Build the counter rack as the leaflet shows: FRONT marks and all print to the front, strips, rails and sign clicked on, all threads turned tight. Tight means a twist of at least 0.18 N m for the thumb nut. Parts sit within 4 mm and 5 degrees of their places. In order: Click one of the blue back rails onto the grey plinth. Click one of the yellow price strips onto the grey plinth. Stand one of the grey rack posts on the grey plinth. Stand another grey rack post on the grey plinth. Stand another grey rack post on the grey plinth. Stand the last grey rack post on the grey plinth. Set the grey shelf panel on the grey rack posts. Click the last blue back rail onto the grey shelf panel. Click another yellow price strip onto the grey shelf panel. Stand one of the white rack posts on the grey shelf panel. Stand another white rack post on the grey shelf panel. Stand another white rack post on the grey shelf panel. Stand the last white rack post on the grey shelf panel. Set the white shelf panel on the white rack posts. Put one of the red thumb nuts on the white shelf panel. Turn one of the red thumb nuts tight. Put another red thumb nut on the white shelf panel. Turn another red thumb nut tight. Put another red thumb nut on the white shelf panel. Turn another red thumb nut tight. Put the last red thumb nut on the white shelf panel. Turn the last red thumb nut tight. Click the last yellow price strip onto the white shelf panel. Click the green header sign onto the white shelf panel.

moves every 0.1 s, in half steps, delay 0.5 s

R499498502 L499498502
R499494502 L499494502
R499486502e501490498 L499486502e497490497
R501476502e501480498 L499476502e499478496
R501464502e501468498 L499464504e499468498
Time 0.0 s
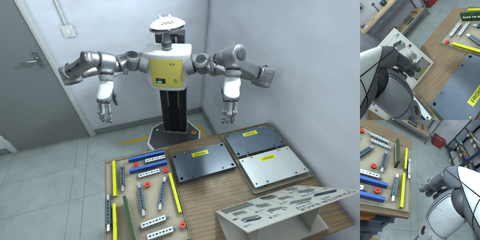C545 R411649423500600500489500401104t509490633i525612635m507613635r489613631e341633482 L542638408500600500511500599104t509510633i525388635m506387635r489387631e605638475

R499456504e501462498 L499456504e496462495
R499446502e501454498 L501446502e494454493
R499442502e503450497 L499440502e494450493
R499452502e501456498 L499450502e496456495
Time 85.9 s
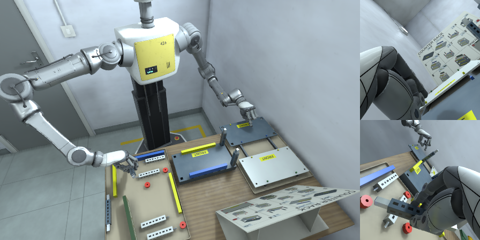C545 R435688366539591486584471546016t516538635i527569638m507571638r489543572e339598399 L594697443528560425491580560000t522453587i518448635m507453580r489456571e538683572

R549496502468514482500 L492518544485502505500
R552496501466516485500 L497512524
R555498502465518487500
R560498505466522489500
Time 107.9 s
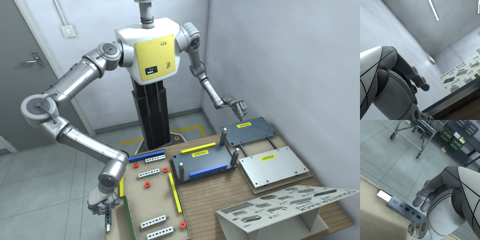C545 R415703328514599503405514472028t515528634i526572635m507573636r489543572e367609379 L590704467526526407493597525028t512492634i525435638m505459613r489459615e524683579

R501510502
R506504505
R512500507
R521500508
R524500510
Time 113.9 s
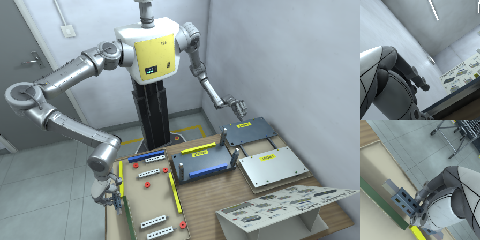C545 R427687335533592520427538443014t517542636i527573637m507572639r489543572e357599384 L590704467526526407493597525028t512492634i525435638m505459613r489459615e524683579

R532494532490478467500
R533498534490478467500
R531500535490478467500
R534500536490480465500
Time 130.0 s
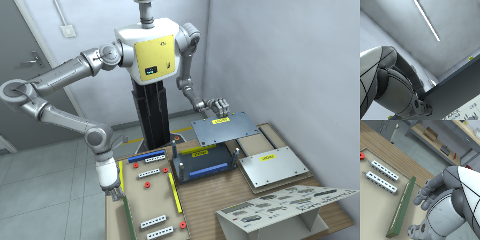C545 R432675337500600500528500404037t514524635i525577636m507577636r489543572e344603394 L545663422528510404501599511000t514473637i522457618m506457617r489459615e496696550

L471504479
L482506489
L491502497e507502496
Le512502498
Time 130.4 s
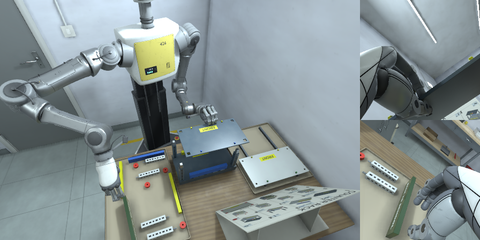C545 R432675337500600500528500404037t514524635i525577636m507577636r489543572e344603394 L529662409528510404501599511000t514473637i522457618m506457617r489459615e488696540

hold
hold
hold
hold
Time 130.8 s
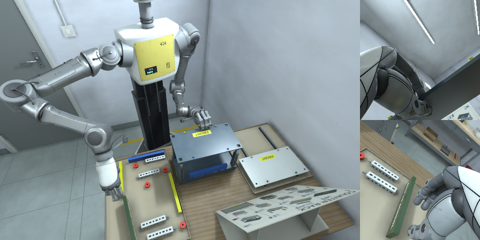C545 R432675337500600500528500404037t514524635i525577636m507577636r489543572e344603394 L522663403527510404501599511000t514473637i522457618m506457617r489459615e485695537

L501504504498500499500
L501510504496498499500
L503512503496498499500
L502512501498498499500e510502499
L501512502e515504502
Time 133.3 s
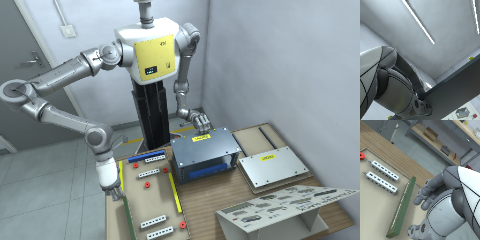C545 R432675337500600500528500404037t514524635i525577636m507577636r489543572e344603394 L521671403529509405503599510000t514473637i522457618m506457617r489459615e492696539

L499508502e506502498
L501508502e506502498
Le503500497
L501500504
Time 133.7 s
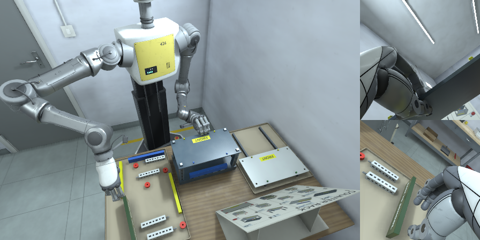C545 R432675337500600500528500404037t514524635i525577636m507577636r489543572e344603394 L521674403529509405503599510000t514473637i522457618m506457617r489459615e494697540

hold
hold
Lt503483496i500501500m500501500r500499500
Lt497519498i500501500
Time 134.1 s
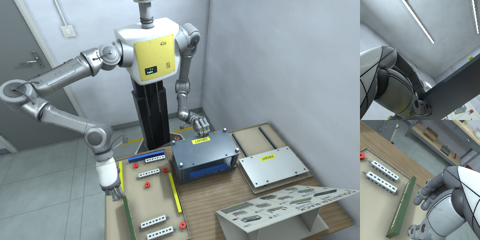C545 R432675337500600500528500404037t514524635i525577636m507577636r489543572e344603394 L521676403529509405503599510000t514473637i522457618m506457617r489459614e495697540

Lt496524498
Lt496529497i500501499
Lt498514498m500500499
Lt500503499r500501500
hold
Lt500499500
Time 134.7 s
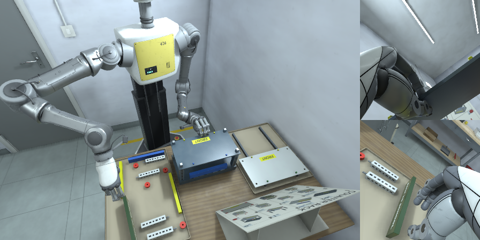C545 R432675337500600500528500404037t514524635i525577636m507577636r489543572e344603394 L521676403529509405503599510002t514475636i522457619m506457618r489458615e495697540

hold
hold
R504498507501494502500 L499496504
R508498512503486503500 L498492509
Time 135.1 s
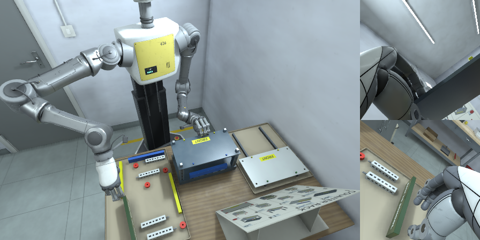C545 R432675337500600500528500404037t514524635i525577636m507577636r489543572e344603394 L521676403529508405503600509027t510500634i522457619m506457617r489458615e495697540

R510498518506476505500 L496492520
R511498524506470505500 L491494534
R513500530507466504500 L487496554500500500500t500498500
R515500531507464504500 L493498567500502500500t500497500
R515502529509462503500 L529504569503514497500t501496500
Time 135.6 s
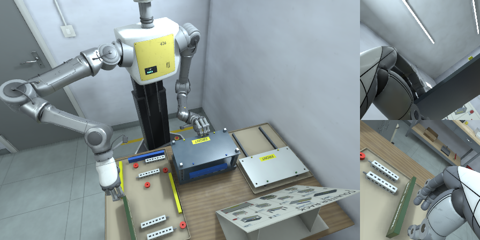C545 R432675337500600501530501404037t514524635i525577636m507577636r489543572e344603394 L521676403529508405503599510025t511499634i522457619m506457617r489459615e495697540

R513502530509462503500 L568508561507526494500t501496500
R515502529509462502500 L596508555510530491500
R515502529509462502500 L601508553510528491500t500498500
R510502528510462499500 L595508553512524492500e663444556
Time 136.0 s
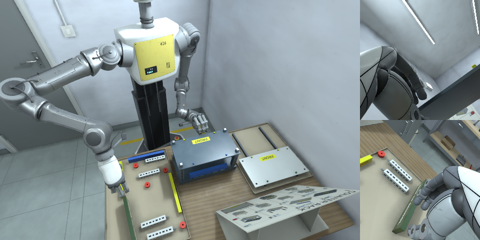C545 R434676341496600505548506413037t514524635i525577636m507577636r489543572e344600394 L519675410529509405503599510024t511498634i522458618m506457617r489459615e493695546

R506504527510462499500 L591506552513518496500e636436549
R504504528508462498500 L590504550514510498500e601438545
R507504529510462497500 L590504550513502500500e571442543
R506504527510462497500 L589506553513494502500
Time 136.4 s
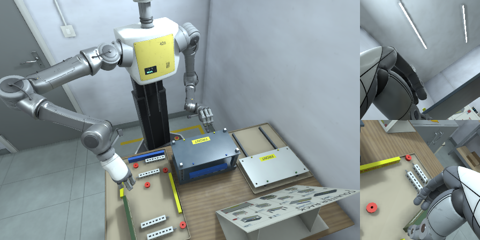C545 R437677347492599509570512430037t514524635i525577636m507577636r489543572e345598393 L530676423515513402508599514020t511493634i522458618m506457617r489459615e516692561

R506504527509462495500 L589504553514488506500
R506504527508462493500 L585502556513482509500
R504506528508462493500 L582498557512476511500
R502506529508462493500 L572492560512470513500
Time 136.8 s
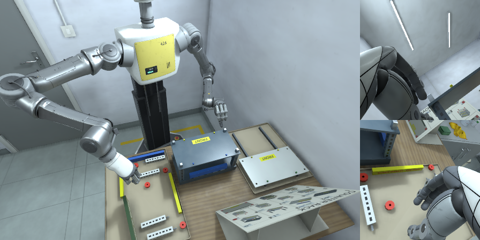C545 R439678353489599513587516453037t514524635i525577636m507577636r489543572e346596392 L549678433502522402514597522019t512492634i522458618m506457617r489459615e545679573

R502506529508462491500e515508487 L556486561513470515500e448510522
R502506527506462492500 L526478551510472512500e401528523
R504506526506462492500 L498476536507478508500
R502508527505462490500 L492482521502484506500
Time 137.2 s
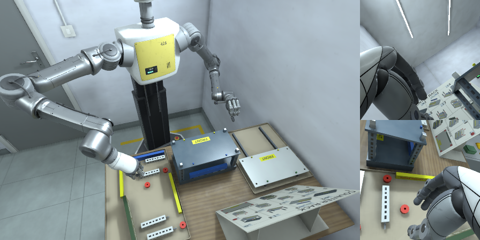C545 R440679359489598516597515480037t514524635i525577636m507577636r489543572e348595391 L568680444507532405509594532019t512492634i522458618m506457617r489459615e551670582

R500510527505462490500
R500508527505462490500
R500508527505462490500 L501502502500500500500
R500508527505462488500
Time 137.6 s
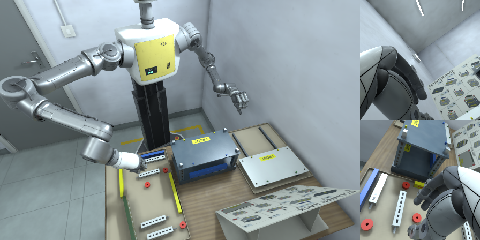C545 R441681364489598518599509508037t514524635i525577636m507577636r489543572e350597389 L580677455520541411494591540019t512492634i522458618m506457616r489459615e538671591

R498508528503464489500
R498508528502464487500 L499498502
R498510528502462487500
R497512526500462487500
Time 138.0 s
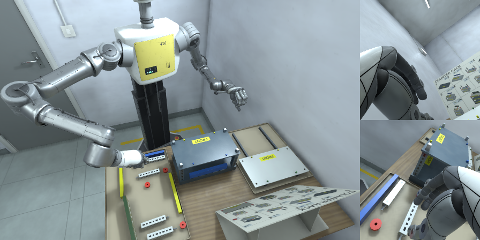C545 R441683370492598519594501535037t514524635i525577636m507577636r489543572e352601387 L580675458525542413488591540019t512492634i522458618m506457616r489459615e527675590

R498510528500464487500
R496510528498464488500
R496512528498464488500e513514494
R496512528496464487500e513512494
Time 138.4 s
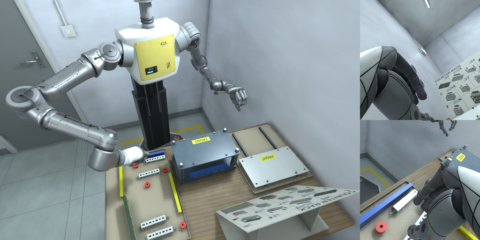C545 R441685375495598519581492559037t514524635i525577636m507577636r489543572e355606386 L580675458525542413488591540019t512492634i522458618m506457616r489459615e527675590

R495512526496464487500e513512494
R493514527496464487500
R495514526494464487500
R496514528492464488500
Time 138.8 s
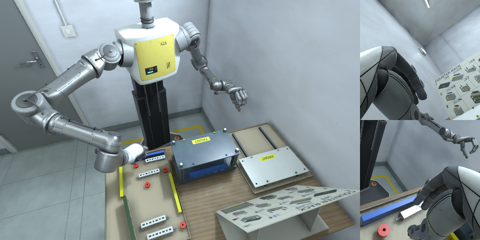C545 R441687380500598518561486578037t514524635i525577636m507577636r489543572e357610385 L580675458525542413488591541019t512492634i522458618m506457616r489459615e527675590

R495514526492464488500
R493516527492464486500
R493518527490464486500
R493520527488464489500
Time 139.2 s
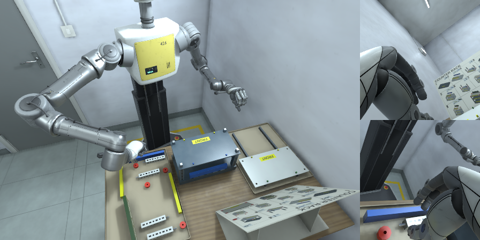C545 R440690386505599516536483592037t514524635i525577636m507577636r489543572e359613384 L580675458525542413488591541019t512492634i522458618m506457616r489459615e527675590

R495522525488466489500
R495522518488470489500
R496522514489474491500
R497520509492480494500
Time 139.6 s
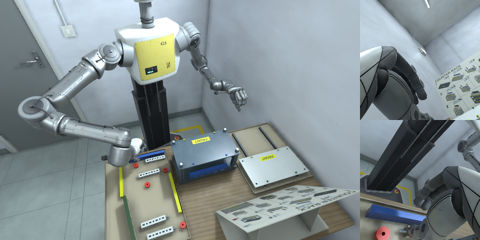C545 R439694391511599513509486599037t514524635i525577636m507577636r489543572e359616384 L580675458525542413488591540019t512492634i522458618m506457616r489459615e527675590

R497518505495488497500
R499510502498494499500
hold
hold
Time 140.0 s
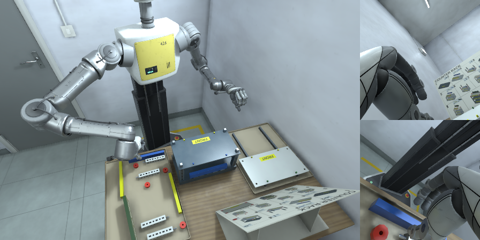C545 R439699395517598508484495599037t514524635i525577636m507577636r489543572e360619385 L580675458525542413488591540019t512492634i522458618m506457616r489459615e527675590

R499508502t501504500i500497500m500497500
R498520501t501507500i500494500m500494500e506506498
R498524501
R500518500t501506499i500497499m500497499r500500499
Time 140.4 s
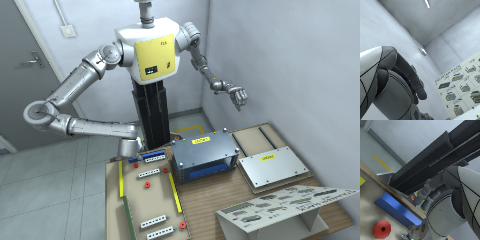C545 R438703396519598506474499596037t514524635i525577636m507577636r489543572e360621385 L580675458525542413488591541019t512492634i522458618m506457616r489459615e527675590

R501510502t501516495i499492498m500492497r500500497
Rt500499500i500499500m500499500r500500499
R499500502t499496501r500500501
Rt498492502i501503501
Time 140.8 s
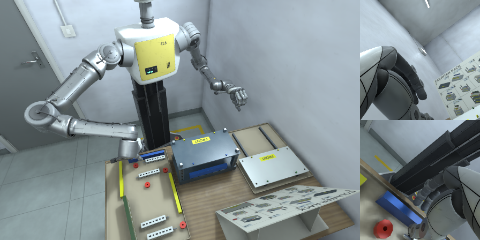C545 R438705396520598506473499596030t515528635i525574636m507574636r489543572e361622385 L580675458525542413488591540019t512492634i522458618m506457616r489459615e527675590

hold
Rt500499500
Rt502513500i500491500m500488499
hold
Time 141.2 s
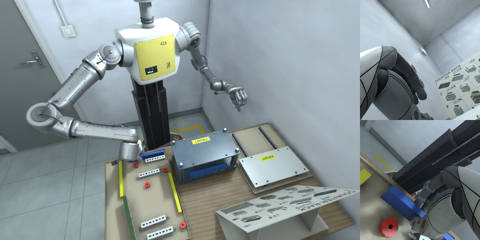C545 R438707396519598506473499596013t517538632i525568635m507568634r489543570e362623385 L580675458525542413488591540019t512492634i522458618m506457616r489459615e527675590

Rt502511499i499489499m500489498
Rt502512498i498488497m499487496
Rt503518494i497485495m499485494
Rt505525491
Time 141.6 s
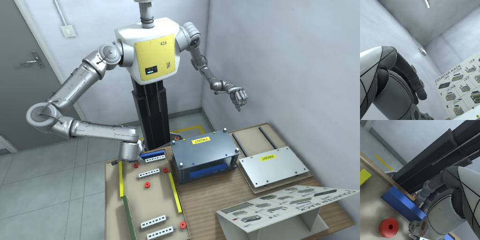C545 R438708396519598506473499596023t515531634i526570636m507570635r489543571e362623385 L580675458525542413488591540019t512492634i522458618m506457616r489459615e527675590

Rt506529489
Rt507534487i498489496
Rt508538484
hold
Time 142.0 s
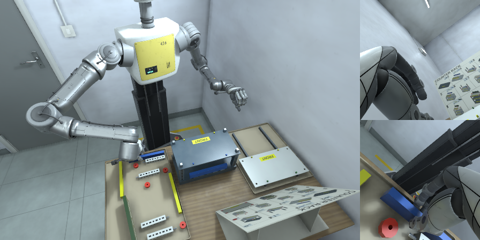C545 R438707396519598506473499596009t516536636i526561636m506561636r489543571e361623385 L580675458525542413488591540019t512492634i522458618m506457616r489459615e527675590

hold
Lt506473487i498495513m501500472r500504471
Lt510460464i497489517m501496464r500498457
Lt509467458i498493511
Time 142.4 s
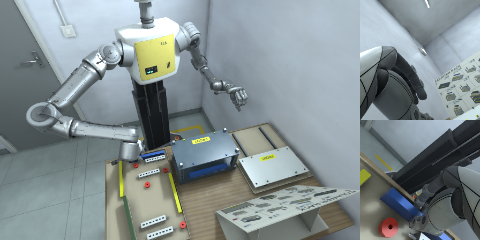C545 R438707396520598506473499596008t516537636i525561636m507561636r489543571e362623385 L580675458525542413488591540019t512492634i522458618m506457616r489459615e527675590

Lt505487469i499496503
Li500501500
Lt501499494
Lt500499496
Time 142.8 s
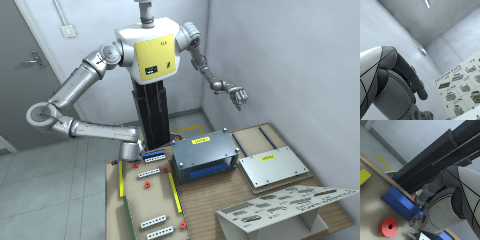C545 R438707396520598506473499596008t516539636i526563637m507562637r489543571e362623385 L580675458525542413488591540002t515475628i521454628m506459598r489464596e527675590

Lt500500497
hold
hold
L502502493502502501500
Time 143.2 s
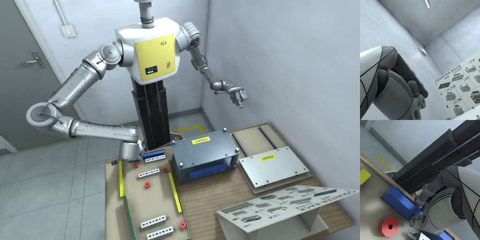C545 R438707396520598506473499596008t516539635i526563637m507562637r489543571e362623385 L580675458525542413488591540000t522453590i519448635m507453581r489457572e527675590

L507506481
L513512465505504503500
L517516451508506506500
L522520435511506507500
L527520421513506509500
L531516409515508510500
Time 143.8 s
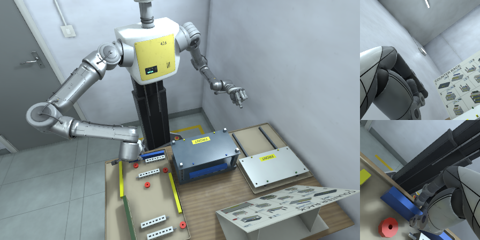C545 R438707396520598506473499596008t516539635i526563637m507563637r489543571e362623385 L580675457525543413488590541000t522452587i519448635m507453581r489457572e528675590

L535512400517508509500
L538506391520506511500e569516388
L537510380524506512500e569510373
L535518373528504510500e561504361
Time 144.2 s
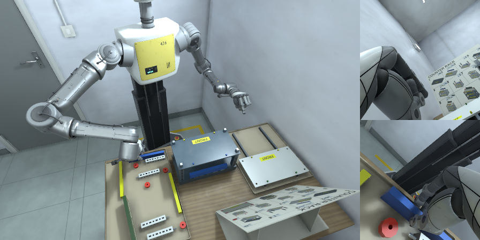C545 R438707396519598506473499596008t516539635i526563637m507563637r489543571e362623385 L583679447520548414487588546000t522452587i519448635m507453581r489457572e534679581

L528518369531502507500e554498351
L523508368533500507500
L518496372533500507500
L514484377533500505500
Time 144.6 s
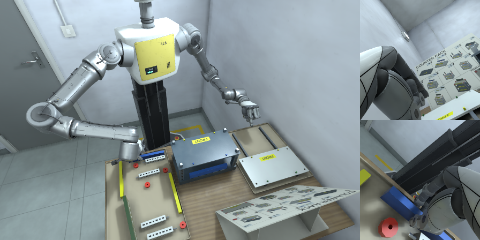C545 R438707396519598506473499596008t516539635i526563637m507563637r489543571e361623385 L590683426511559420483580557000t522452587i519448635m507453581r489457572e547684560

L510474386532498503500
L507462396532496503500
L502454410530494502500
L498450423529494500500
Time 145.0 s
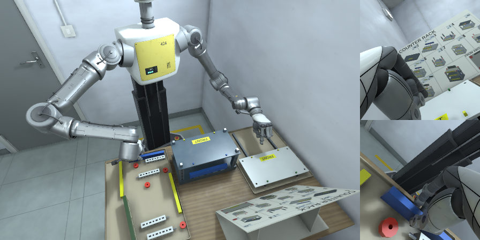C545 R438707396519598506473499596008t517539635i526563637m507563637r489543571e361623385 L596688399504575434480565573000t522452587i519448635m507453581r489457572e559683531

L498450436526494496500
L495454447522496496500e498440409
L492460459518496497500
L493464471516496497500
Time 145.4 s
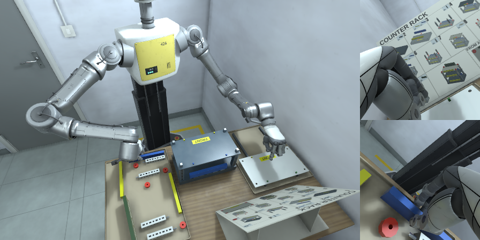C545 R438707396519598506473499596008t517539635i526563637m507563637r489543571e361623385 L599684375502589454478546586000t522452587i519448635m507453581r489457572e567673501

L496470480512496498500
L497480490506498498500
hold
hold
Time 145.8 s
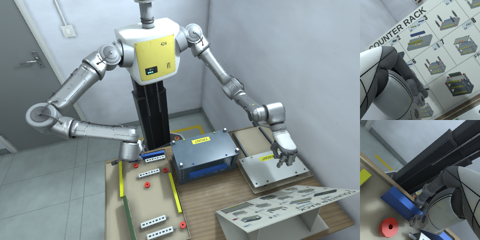C545 R438707396519598506473499596008t517539635i526563637m507563637r489543571e361623385 L599675361504596471475529592000t522452587i519448635m507453581r489457572e569660480

hold
R501486502 L510516505498496499500
R501468502 L519534509494492495500
R501448502504498493500 L531554514492492494500
